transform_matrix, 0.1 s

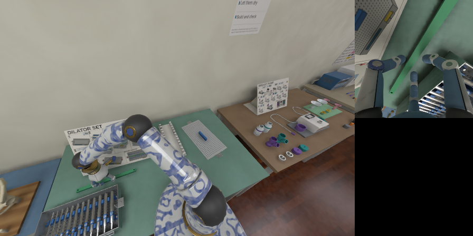R 391 424 34, 4 0 -100, -100 -1 -4, 43, tips 0 -29 147, 26 14 146, -26 15 147. Base. Camera 17 123 769, 67 -25 -70, -34 -94 0
matrix: 0.015 -0.999 0.038 0.391 -1.000 -0.014 0.005 0.424 -0.004 -0.038 -0.999 0.034; gripper: 0.043; thumb: 0.000 -0.029 0.147; index: 0.026 0.014 0.146; middle: -0.026 0.015 0.147
base: 0.000 0.000 0.000

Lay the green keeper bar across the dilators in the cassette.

matrix: 0.021 -0.999 0.041 0.391 -1.000 -0.021 0.012 0.428 -0.011 -0.041 -0.999 0.020; gripper: 0.042; thumb: 0.000 -0.030 0.147; index: 0.026 0.015 0.147; middle: -0.025 0.015 0.147
